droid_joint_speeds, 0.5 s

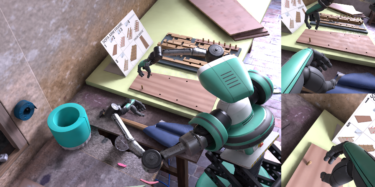R joints 129 5 -94 55 85 -66 40, 728 62 144, -5 5 -100, 97 25 -3, 28, tips 15 26 124, 24 68 125, 6 68 125, -10 40 66, -22 39 60. L joints 100 78 -60 91 138 -89 -12, 499 296 171, -48 -46 -75, -70 71 1, 31, tips 15 -24 124, 22 -70 126, 4 -70 125, -13 -71 121, -27 -72 109. Torso joints 60. Base. Camera -406 944 1445, 57 -41 -71, -68 -73 -12

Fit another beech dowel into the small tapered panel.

[0.13, 0.69, -0.15, 0.60, -0.10, -0.06, 0.29, 0.71, 0.000, 0.000, 0.000, 0.000, 0.000, 0.000, 0.000, 0.000, 0.000, 0.000, 0.000, 0.000, 0.000, 0.000, 0.000, 0.00, 0.00, 0.00, 0.00, 0.00, 0.00, 0.00, 0.67, 0.000, 0.000, 0.000, 0.000, 0.000, 0.000, 0.000, 0.000, 0.000, 0.000, 0.000, 0.000, 0.000, 0.000, 0.000, 0.000, 0.000, 0.000, 0.000]
